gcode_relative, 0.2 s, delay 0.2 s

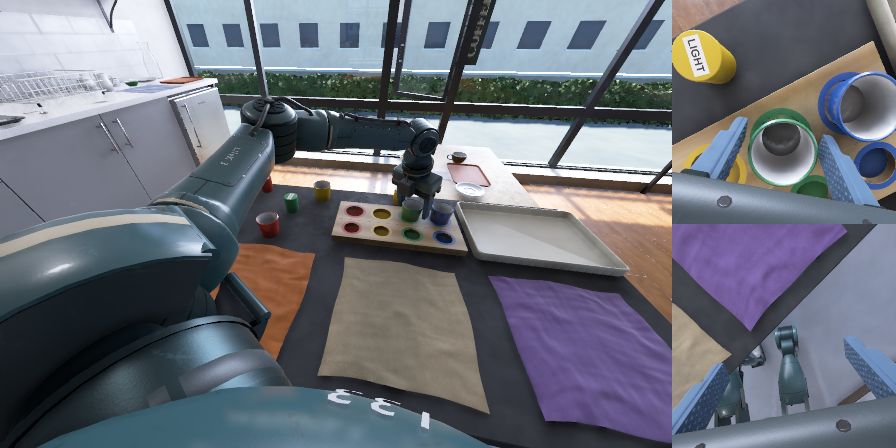R 358 -178 979, 0 0 -100, 0 -100 0, 110. L 613 254 828, 24 -2 -97, -12 -99 -1, 68. Base. Head 43 39. Camera 92 58 1191, 57 53 -63, 68 -73 0

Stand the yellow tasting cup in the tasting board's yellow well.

T2 G91 G1 X-0.7 Y2.3 Z21.4
